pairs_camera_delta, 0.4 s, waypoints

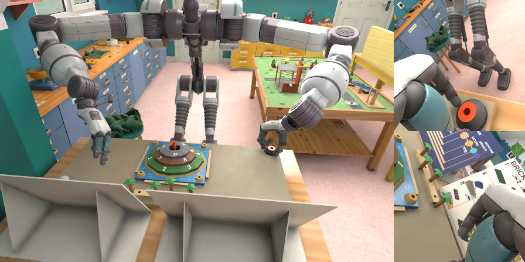R -343 90 892, -11 96 24, 62 26 -74, 27, tips 22 25 153, 22 91 154, 9 54 92. L 301 74 1047, -1 85 53, 64 42 -65, 25, tips 21 -27 153, 22 -89 155, 9 -54 92. Base. Camera 648, 0 -85 -52

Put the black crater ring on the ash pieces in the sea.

R: position x=-92 y=+30 z=-23 rotation rx=+2.0 ry=+20.2 rz=+23.4 grip=+1 thumb thumb_x=+0 thumb_y=+0 thumb_z=+0 middle middle_x=+0 middle_y=+0 middle_z=+0 | L: position x=+18 y=-7 z=+16 rotation rx=+0.6 ry=+0.7 rz=+0.3 grip=-1 thumb thumb_x=+0 thumb_y=+0 thumb_z=+0 index index_x=+0 index_y=+0 index_z=+0 middle middle_x=+0 middle_y=+0 middle_z=+0 | base forward=+0 left=+0 turn_left=+0.0
